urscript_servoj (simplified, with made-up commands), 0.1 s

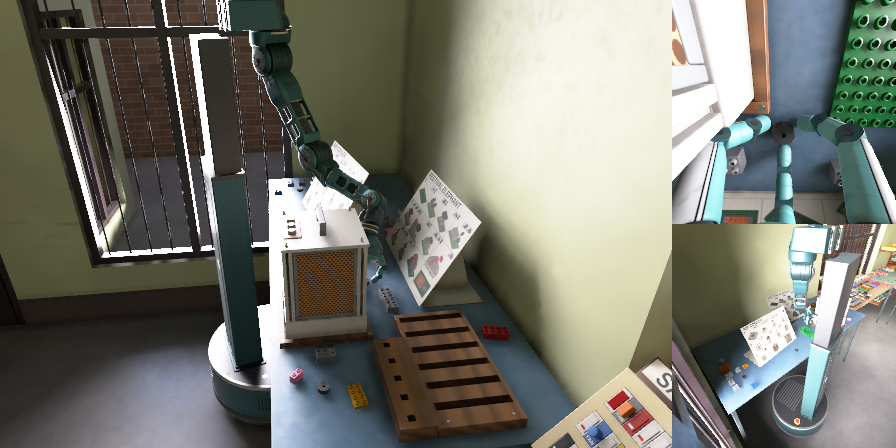R joints 66 28 50 -40 -66 -100, 210 -453 778, 0 0 -100, 69 73 0, 37, tips 0 -27 153, 23 13 152, -24 14 152. Torso joints 748. Base. Camera -323 -1527 1565, 34 83 -44, 93 -38 -1
servoj([1.1526, 0.4891, 0.8722, -0.7016, -1.1589, -1.7421])
rq_move(190)
set_thumb([0.000, -0.027, 0.153])
set_index([0.023, 0.013, 0.152])
set_middle([-0.024, 0.014, 0.152])
set_torso([0.748])
set_base([0.000, 0.000, 0.0000])

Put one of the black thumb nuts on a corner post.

servoj([1.1522, 0.4876, 0.8759, -0.7017, -1.1606, -1.7428])
rq_move(196)
set_thumb([0.000, -0.024, 0.153])
set_index([0.021, 0.012, 0.152])
set_middle([-0.022, 0.013, 0.152])
set_base([0.000, 0.000, 0.0001])
